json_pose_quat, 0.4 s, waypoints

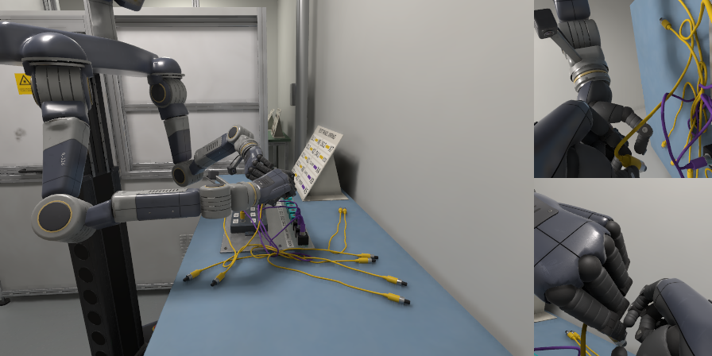R 560 -11 150, 27 74 -61, 60 37 71, 12, tips 17 28 106, 17 66 108, 6 44 72, -10 41 64, -21 39 57. L 536 -8 168, 84 -12 -52, 13 99 -3, 2, tips 16 -35 124, 16 -59 126, 7 -46 62, -10 -43 56, -22 -41 51. Base. Camera 715 -768 405, -25 93 -26, 97 26 -1
{"right": {"position": [0.560, -0.011, 0.150], "rotation": [0.024, -0.349, -0.828, -0.438], "gripper": 0.012, "thumb": [0.017, 0.028, 0.106], "index": [0.017, 0.066, 0.108], "middle": [0.006, 0.044, 0.072], "ring": [-0.010, 0.041, 0.064], "little": [-0.021, 0.039, 0.057]}, "left": {"position": [0.536, -0.008, 0.168], "rotation": [0.487, 0.047, 0.871, -0.045], "gripper": 0.002, "thumb": [0.016, -0.035, 0.124], "index": [0.016, -0.059, 0.126], "middle": [0.007, -0.046, 0.062], "ring": [-0.010, -0.043, 0.056], "little": [-0.022, -0.041, 0.051]}, "base": [0.000, 0.000, 0.000]}

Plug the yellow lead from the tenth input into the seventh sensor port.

{"right": {"position": [0.557, -0.067, 0.153], "rotation": [-0.007, -0.385, -0.828, -0.407], "gripper": 0.007, "thumb": [0.017, 0.031, 0.106], "index": [0.018, 0.063, 0.107], "middle": [0.006, 0.043, 0.074], "ring": [-0.010, 0.040, 0.065], "little": [-0.021, 0.040, 0.059]}, "left": {"position": [0.538, -0.002, 0.169], "rotation": [0.478, 0.035, 0.877, -0.039], "gripper": 0.000, "thumb": [0.018, -0.048, 0.120], "index": [0.018, -0.045, 0.121], "middle": [0.006, -0.046, 0.062], "little": [-0.021, -0.041, 0.051]}}
